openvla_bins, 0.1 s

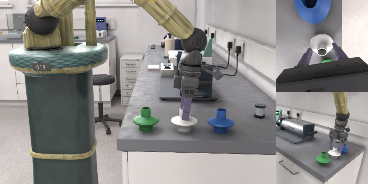R 146 63 1004, -9 96 26, -7 26 -96, 68. Camera 1258, -1 -97 -26

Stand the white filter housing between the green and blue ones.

128 128 127 128 128 128 159
